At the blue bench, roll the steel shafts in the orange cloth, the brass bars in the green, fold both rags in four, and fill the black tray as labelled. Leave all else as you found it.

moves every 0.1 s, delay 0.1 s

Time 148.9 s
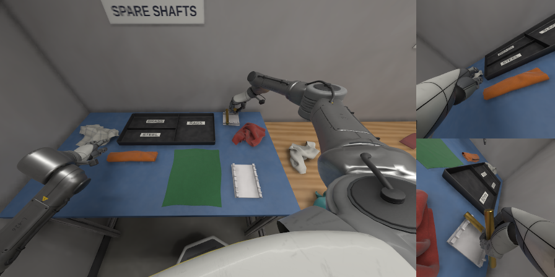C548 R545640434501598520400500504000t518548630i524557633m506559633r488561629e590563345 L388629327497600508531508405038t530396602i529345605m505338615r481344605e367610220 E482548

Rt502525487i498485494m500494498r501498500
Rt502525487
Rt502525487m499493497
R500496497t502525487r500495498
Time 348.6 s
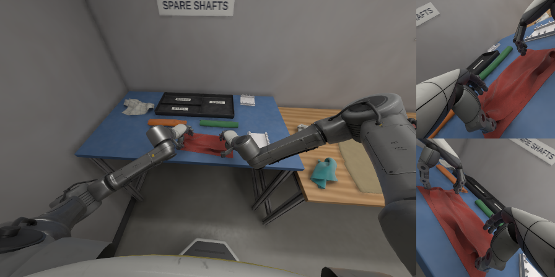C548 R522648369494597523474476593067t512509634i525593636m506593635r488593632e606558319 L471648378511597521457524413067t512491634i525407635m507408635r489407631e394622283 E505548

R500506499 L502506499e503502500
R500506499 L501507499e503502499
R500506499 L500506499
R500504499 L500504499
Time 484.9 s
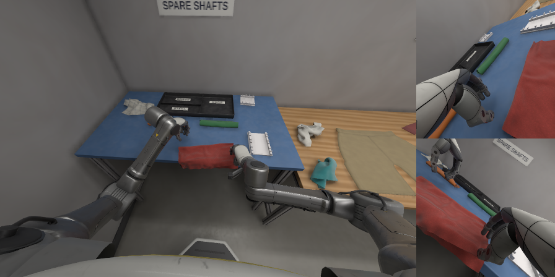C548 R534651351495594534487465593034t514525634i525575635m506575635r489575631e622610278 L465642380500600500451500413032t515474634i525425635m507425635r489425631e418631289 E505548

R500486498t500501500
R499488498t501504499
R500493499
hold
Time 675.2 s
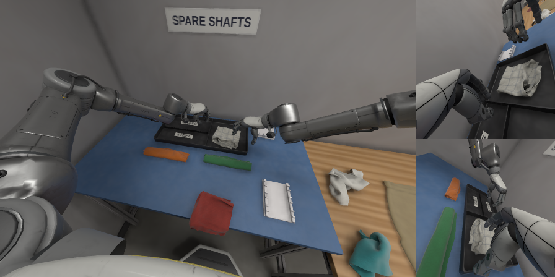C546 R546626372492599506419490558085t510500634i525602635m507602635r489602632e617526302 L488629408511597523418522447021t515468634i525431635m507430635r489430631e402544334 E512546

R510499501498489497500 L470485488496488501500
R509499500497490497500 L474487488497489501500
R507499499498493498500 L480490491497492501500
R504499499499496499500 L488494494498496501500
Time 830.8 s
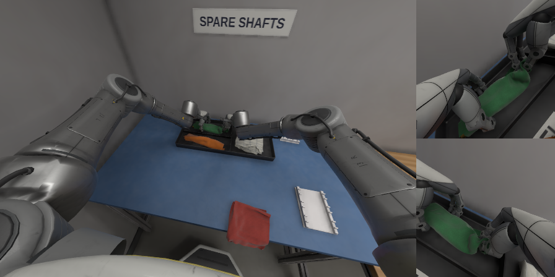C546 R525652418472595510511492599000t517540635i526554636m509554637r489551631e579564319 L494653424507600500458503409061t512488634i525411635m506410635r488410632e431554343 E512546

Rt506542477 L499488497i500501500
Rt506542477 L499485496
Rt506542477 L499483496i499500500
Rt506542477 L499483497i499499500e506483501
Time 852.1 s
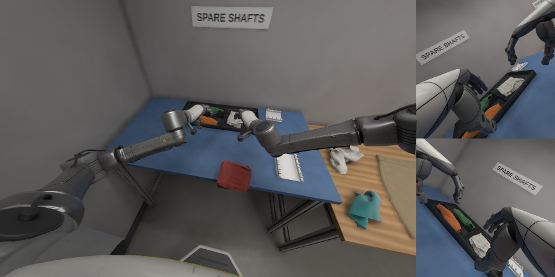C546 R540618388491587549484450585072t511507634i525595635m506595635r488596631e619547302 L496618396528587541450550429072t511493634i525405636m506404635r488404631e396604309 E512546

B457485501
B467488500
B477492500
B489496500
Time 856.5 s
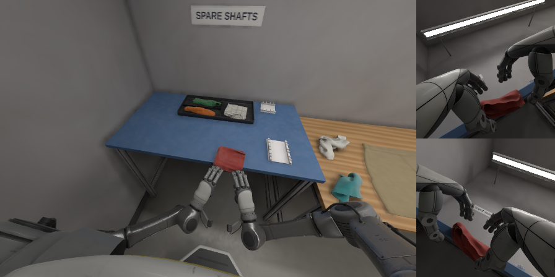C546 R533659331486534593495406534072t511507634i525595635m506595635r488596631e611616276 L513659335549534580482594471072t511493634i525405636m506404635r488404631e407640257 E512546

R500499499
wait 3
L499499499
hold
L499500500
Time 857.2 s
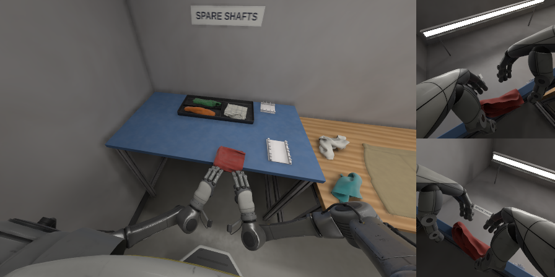C546 R533659331486534593495406534072t511507634i525595635m506595635r488596631e611616276 L512659335549534580482594471072t511493634i525405636m506404635r488404631e407640257 E512546

hold
hold
R499500501t500499500i500501500m500501500r500501500 L500499500t500502500i500499500m500499500r500498500
R499501504500499500500t499495500i500505500m500505500r500505500 L501499503500501500500t499504500i500496500m500497500r500496500
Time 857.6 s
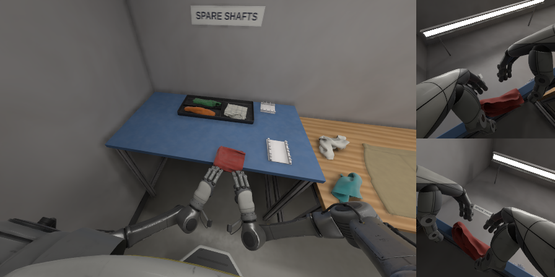C546 R533659331486534593495406534072t511507634i525595635m506595635r488596631e611616276 L512660336549534580482594471073t511493634i525404636m506404635r488404631e407640257 E512546

R498502508500498500500 L502500507500502500500
R497503511500497500500i500503500 L503501509500502500500
R496504513t500499500 L504501511500502500500
R496505514500498500500 L505500512500503500500
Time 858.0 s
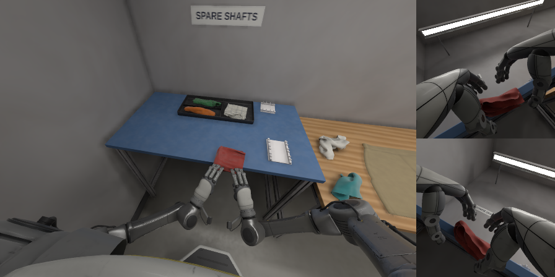C546 R532661335483534592494406534081t511502634i525600635m506600635r488600631e611616278 L513660339551534579481594471079t511497634i525401636m506401635r488400631e407640260 E512546

R496504514500497500500 L504500512500503500500
R497503514500497500500e494496510 L504500512500503500500
R499503514500498500500e495495510 L504501513
R500502514 L504500514500501500500
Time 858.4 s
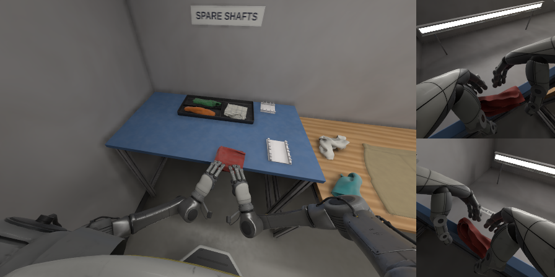C546 R530663342480534592493406533081t511502634i525600635m506600635r488600631e608615281 L516660345554534577480594472079t511497634i525401636m506401635r488400631e408639268 E512546

R502500515 L504500514
R503499515 L504498514
R504499515 L503499514
R503498514 L503499515e507500510
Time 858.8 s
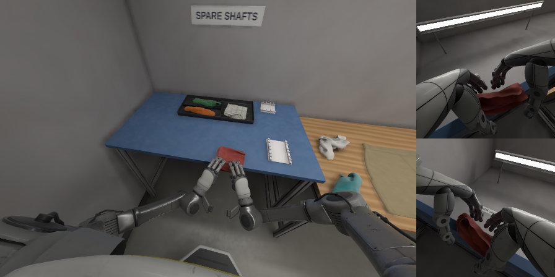C546 R531663348480534592493406533081t511502634i525600635m506600635r488600631e607614283 L517661350554534577480594472079t511497634i525401636m506401635r488400631e410638272 E512546

R503497513 L503498513e506500508
R502495510 L502496510e504499507
R501492505 L501494505e502499504
R500490500 L500493500
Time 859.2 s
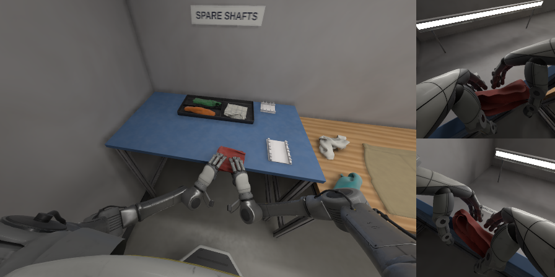C546 R532662353480534592493406533081t511502634i525600635m506600635r488600631e607612285 L518660356554534577480594472079t511497634i525401636m506401635r488400631e412638275 E512546

R500488497 L500493497
R500488497 L499492496
R499488497 L499491496
R499488496 L499490497
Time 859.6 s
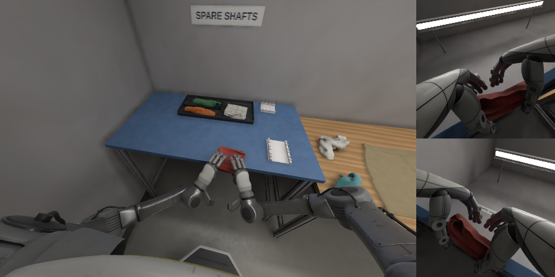C546 R532657352480534592493406534081t511502634i525600635m506600635r488600631e609609285 L518657355554534577480594472079t511497634i525401636m506401635r488400631e411638274 E512546

R499487497e504492504 L499490497
R499487498 L500489497
R499488498 L500489498
R500490498 L500489499
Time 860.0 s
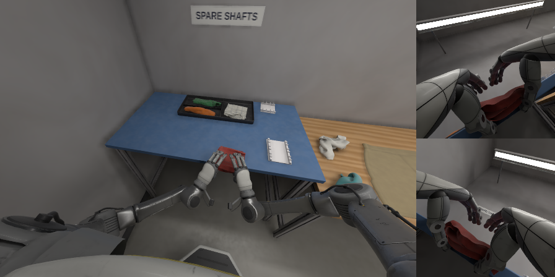C546 R532652352480534592492406534081t511502634i525600635m506600635r488600631e611607286 L518653354554534577480594472079t511497634i525401636m506401635r488400631e409638273 E512546

R500491499 L499491499
R500494499 L500494498
R500497499 L500496499
L500498499
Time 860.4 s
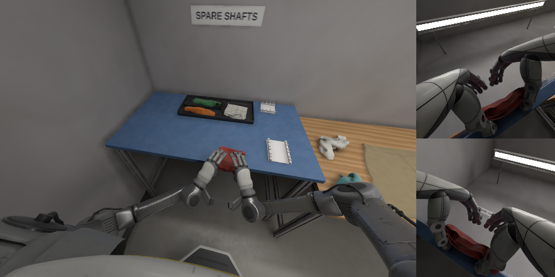C546 R532650351480534592493406534081t511502634i525600635m506600635r488600631e612606287 L518650354554534577480594472079t511497634i525401636m506401635r488400631e409638273 E512546

hold
hold
Rt500503500i500496500m500496500r500496500 Lt501496500i500503500m500503500r500504500
Rt501504500i500495500m500495500r500495500 L500500499t501494500i500504500m500505500r500506500
Rt501504500i500495500m500495500r500495500 Li500504500m500505500r500506500
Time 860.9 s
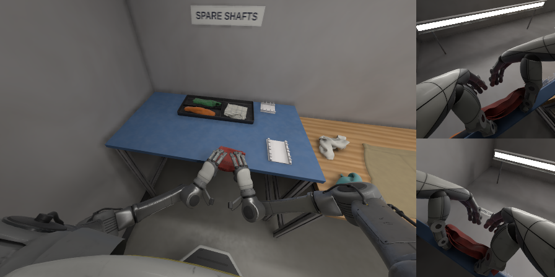C546 R532650351480534592493406533076t511504634i525596635m506597635r488597631e612606287 L518650354554534577480594472074t511494634i525403636m506404635r488404631e409638273 E512546

Rt501504500i500495500m500495500r500495500 Lt501495500i500504500m500505500r500506500
Rt501504500i500495500m500495500r500495500 Lt501495500i500505500m500505500r500506500
Rt501504500i500495500m500495500r500495500 Lt501495500m500505500r500505500
Rt501504500i500495500m500495500r500495500 Lt501495500i500505500m500505500r500505500
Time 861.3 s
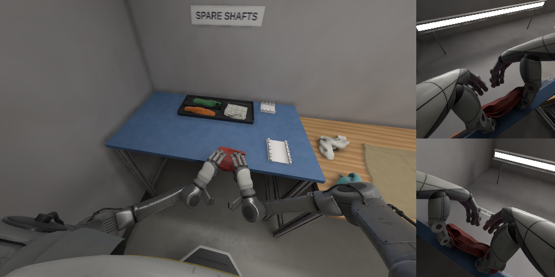C546 R532650351480534592493406533065t512509634i525590635m506591635r488591631e612606287 L518650354554534577480594472062t512488634i525409636m506410635r488411631e409638273 E512546

Rt501505500i500495500m500495500r500495500 Lt501496500i500505500m500505500r500505500
Rt501505500i500495500m500495500r500495500 Lt501496500i500505500m500505500r500505500
Rt501505500i500495500m500495500r500495500 Lt501496500i500505500m500505500r500505500
Rt501504500i500495500m500495500r500495500 Lt501496500i500505500m500505500r500505500
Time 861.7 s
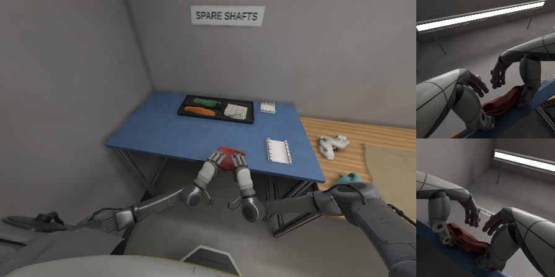C546 R532650351480534592493406533053t513515634i525584635m506584635r488585631e612606287 L518650354554534577480594472052t513484634i525415636m506417635r488417631e409638273 E512546

Rt501504500i500495500m500495500r500495500 Lt501496500i500505500m500505500r500505500
Rt501504500i500495500m500496500r500495500 Lt501496500i500505500m500505500r500504500
Rt501505500i500495500m500496500r500495500 Lt501495500i500505500m500505500r500504500
Rt501505500i500495500m500496500r500495500 Li500505500m500505500r500504500
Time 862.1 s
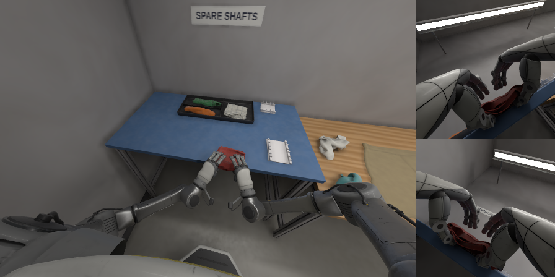C546 R532650351480534592493406533045t513517634i525577635m506579635r488578631e612606287 L518650354554534577480594472044t513483634i525421636m506423635r488423631e409638273 E512546

Rt501505500i500495500m500496500r500495500 Lt501495500i500505500m500505500r500504500
Rt501506500i500495500m500496500r500495500 Lt501494500i500505500m500505500r500504500
Ri500495500m500496500r500495500 Li500505500m501505500r500504500
Rt501507500i500495500m500496500r500495500 L500499500t501493500i500506500m501505500r500504500
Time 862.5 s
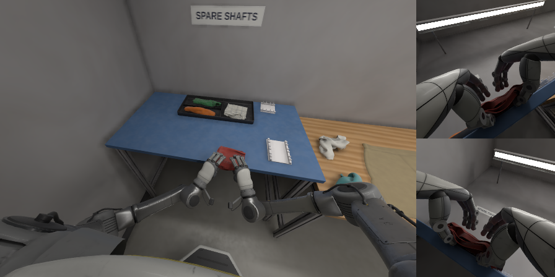C546 R532650351480534592493406534038t513518634i525571635m506574635r489572631e612606287 L517650354554535577480594472037t513482634i525428636m506429635r488428631e409638273 E512546

Rt501507500i500495500m500496500r500495500 Lt501493500i500506500m500505500r500504500
Rt501508500i500495500m500496500r500495500 Lt501492500i500506500m500505500r500504500
R500499500t501509499i500495500m500496500r500495500 Lt501491500i500506500m500505500r500504500
Rt502510499i500495500m500496500r500495500 Lt502490500i500506500m500505500r500504500
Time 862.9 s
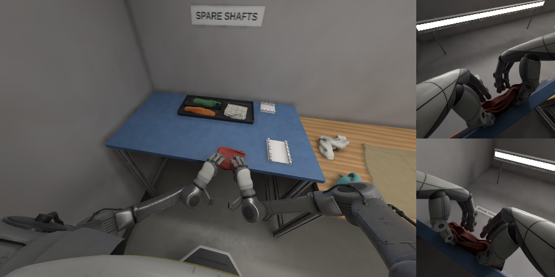C546 R532650351480535592493406534030t514520635i525565635m506568635r489566631e612606287 L517651354554535577480594472028t513480635i525435636m507436636r488433631e409638273 E512546

Rt502510499i500495500m500496500r500495500 Lt502489499i500506500m500506500r500504500
Ri500495500m501496500r500495500 Lt502487499i500506500m500506500r500504500
Rt501505500i500495500m501496500r500495500 Lt502486499i500506500m500506500r500504500
Rt501504500i500494500m500495500r500495500 Li500507500m500506500r500504500
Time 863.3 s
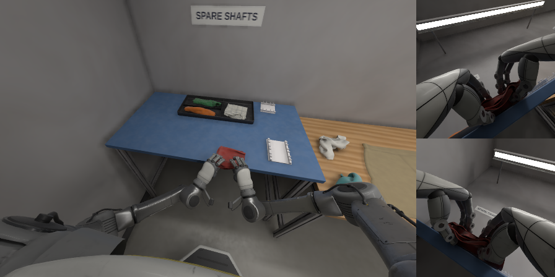C546 R532650352480534592493406533015t515530634i525559636m507563635r489559632e612606287 L517651354554535577480594471019t514478636i525442636m507443636r488438631e409638273 E512546

Rt501505500i500494499m500495500r500495500 Lt503485499i500507499m500506500r500504500
Rt501505500i500494499m500495500r500494500 Lt503484498r500504500
Rt501505500m500495500r500495500 Lt503483498r500504500
Rt501505500m500495500 Lt503482498r500505500
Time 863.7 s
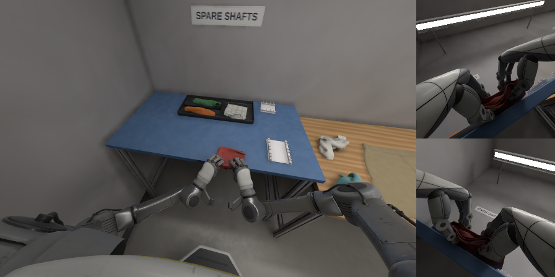C546 R532650352480534592493406533003t516536634i525553635m507557635r489553632e612606287 L517651353554535576480594471010t514475636i525449635m507449636r488443631e409638272 E512546

Rt501505500m500495500 Lr500505500
Rt501506500m500495500 Lt503482498r500504500
Rt501507500 Lt503481498
Rt502518494i497490496m499495497 Lt502491498i500499500
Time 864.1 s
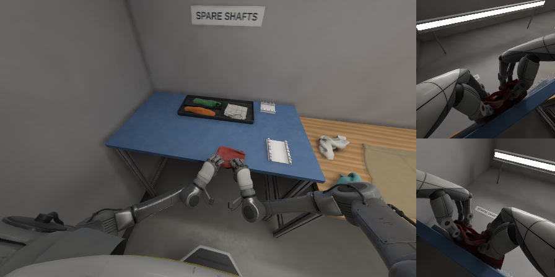C546 R532650352480534592493406533001t516536636i525554636m507554637r489551632e612606287 L518650354554535577480594472001t516464636i525447635m507447637r488448631e409638273 E512546

Rt504533486i495482492m499490494 Lt503478493i498508497m499506497
Rt506544477i493476487m498485491 Lt505464484i495517492m499511493
Rt506544478m498485492 Lt506454476i493523488m498514491
R500500499t506543478 Lt506455476
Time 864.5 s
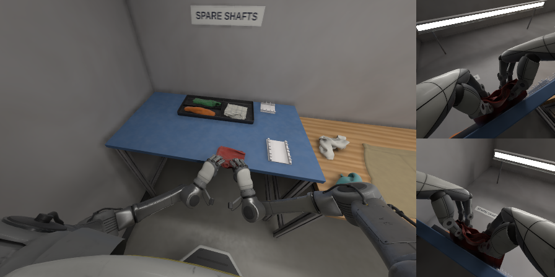C546 R532650351480534592493406533000t516538635i525553635m508554636r489551632e612606287 L518650354554534577480594472000t516462636i525448635m509446636r488449631e409638273 E512546

Rt506543478 L499500499t506455477
R501501499t506542478 L499501499t506456477
R501501498t506542478 L499501498t506456477
R501501498t506542478 L499501498t506456477
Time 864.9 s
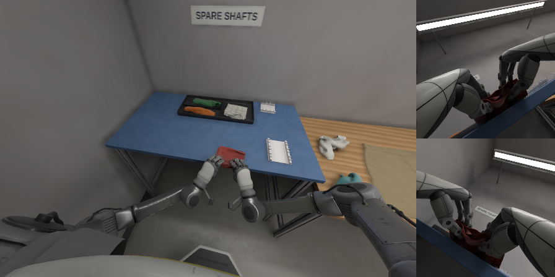C546 R532651351480534592493406533000t517539635i525553635m508554637r489551632e612606286 L517651354554534577480594472000t516461635i525447635m508446636r488449631e409638273 E512546

Rt506542478 Lt506456477
R500501498t506542478 L499501499t506456477
R501501498t506542478 L499501499t506456477
R501501498t506542478 L499501498t506456477
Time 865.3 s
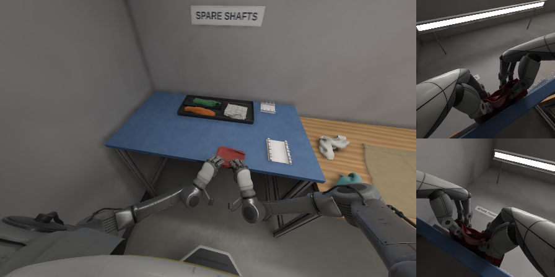C546 R532651351480534592493406533000t517539635i525553635m508554637r489551632e612607286 L517652354554534577480594472000t516461635i525447635m508446636r488449631e409638273 E512546

R501501498t506542478 L499501498t506456477
R501501498t506542478 Lt506456477
R501501498t506542478 L498501499t506456477
Rt506542478 Lt506456477
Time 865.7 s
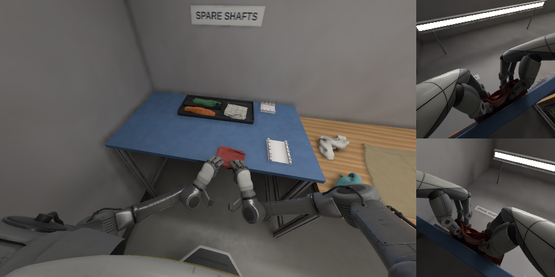C546 R532652351480534592493406533000t517539635i525554636m508554637r489551632e612607286 L517652353554534577480594472000t516461635i525447635m508446636r488449631e408638273 E512546

R501501498t506542478 L498501499t506456477
R502501498t506542478 L498501499t506456477
Rt506542478 L497501499t506456477
R502500498t506542478 L497501499t506456477
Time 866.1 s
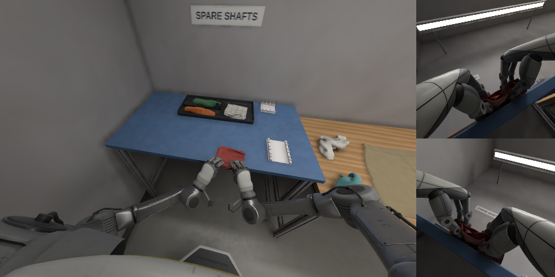C546 R532653350480534592493406533000t517539635i525554636m508554637r489551632e612607285 L517653353554534577480594472000t517461635i525447635m508446636r488449631e408638273 E512546

R502501498t506542478 L497501499t506456477
Rt506542478 L497501499t506456477
R503500498t506542478 L497501499t506456477
R503501498t506542478 L497501499t506456477
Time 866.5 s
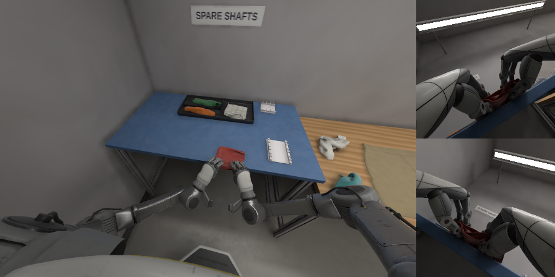C546 R532654350480534592493406533000t517539635i525554636m508554637r489551632e612608285 L517654353554534577480594472000t517461635i525447635m508446636r488449631e408637273 E512546

R503501498t506542478 L496501499t506456477
R503501498t506542478 L496501500t506456477
R503501498t506542478 L496501500t506456477
R503501498t506542478 L496501500t506456477
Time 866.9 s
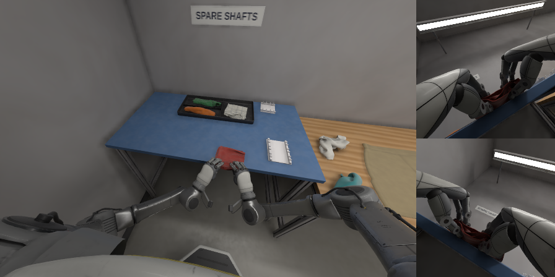C546 R532654350479534592493406533000t517539635i526554636m508554637r489551632e611608285 L516654353554534577480594472000t517461635i526447635m509446636r488449631e408637273 E512546

R504501498t506542478 L496502500t506456477
Rt506542478 Lt506457477
Rt506542478 L496501500t506457477
Rt506542478 Lt506457477
Rt506542478 Lt506457477
Rt506542478 Lt506457477
Rt506542478 Lt506457477
Rt506542478 Lt506457477
Rt506542478 Lt506457477
Rt506542478 Lt506457477
Rt506542478 Lt506457477
Rt506542478 Lt506457477
Rt506542478 Lt506457477
Rt506542478 Lt506457477
Rt506542478 Lt506457477
Rt506542478 Lt506457477
R503498498t506542478 L496500500t506457477
R503496499499500499500t506542478 L496497500499500501500t506457477
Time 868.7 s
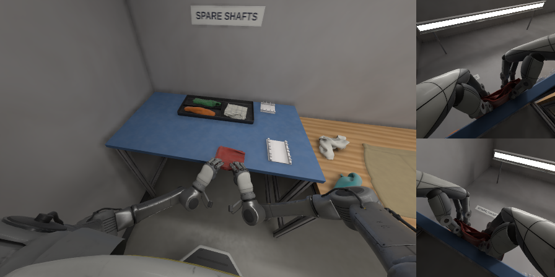C546 R533655350479534592493406533000t517539635i526555636m508554637r489551632e611609285 L516654353555534577481594472000t517460635i526446636m509445636r488449631e408637273 E512546

R504491499498500499500t506542478e506490504 L496492501498500502500t506457477
R504486500497500499500t506542478 L497486502498500502500t506457477
R504481501496500499500t506542478 L497482503497499503500t506457477e496501492
R504478502495500498500t506542478 L497478505496499504500t506457477e498503489
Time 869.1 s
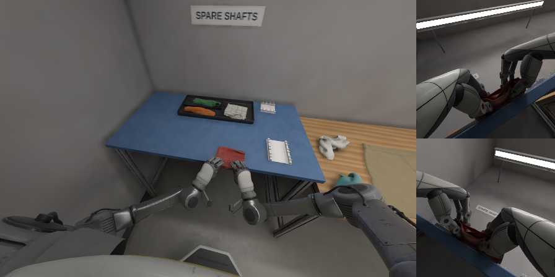C546 R533651350479537590492407537000t517539635i526555636m508554637r489551632e614604286 L516651353554537575479593470000t517460635i526446636m509446636r488449631e407638271 E512546

R505475504494500498500t506542478 L497476506495500504500t506457477e502505487
R505475506493500498500t506542478 L498475508494500504500t506457477e507507485
R505476508492500498500t506542478 L498476510494499505500t506457477
R505476509492500498500t506541478i492474487 L499476511494499506500t506457477e535518467
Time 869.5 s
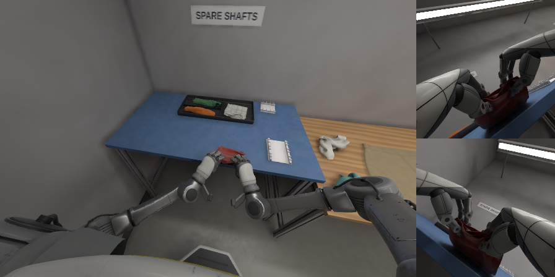C546 R533642352480546586490411545000t517539635i526555636m508554637r489551632e619595289 L517642356552546572474589462000t517460635i526446636m509446636r488449631e411641265 E512546

R506477509493500498500t506541478 L498474510495499504500t506457477e538517470
R506480507494500498500t506541479 L498477508496499503500t506457477e520507494
R505483507494501498500t506542478 L498483508496499504500t506457477e490493526
R504483509494501498500t506542478 L497485511496499505500t506457477e476483546
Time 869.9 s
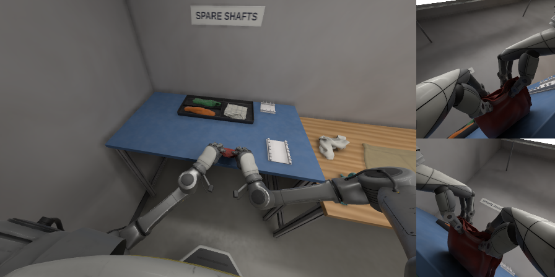C546 R534634356481555581488416553000t517539635i526555636m508554637r489551632e622587291 L518634360550554568469584455000t517460635i526446636m509446636r488449631e418644262 E512546

R504481512494500498500t506542478 L497483514495499505500t506457477
R505480513493500498500t506542478 L498481515495499505500t506457477
R507480514493500498500t506542478e507472506 L500480516495499505500t506457477
R508480514494500498500t506542478e505473506 L500481516495499505500t506457477
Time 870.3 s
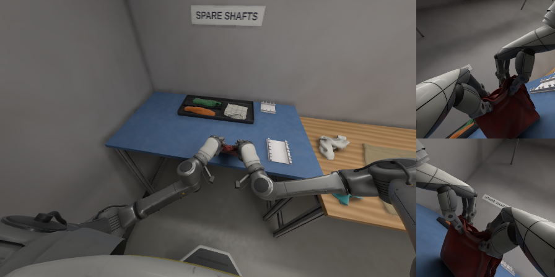C546 R535629360482561577487421560000t517539635i526555636m508554637r489551632e625581292 L519628364547561564465579450000t517460635i526446636m509446636r488449631e413638277 E512546

R507480515495500498500t506542478e505474505 L500481517495499505500t506457477
R507480516494501498500t506542478e504476504 L499481517495499505500t506457477
R507480516494501498500t506542478e503474505 L499481517495500505500t506457477
R507481515495500498500t506542478e503474504 L499481517496500505500t506457477
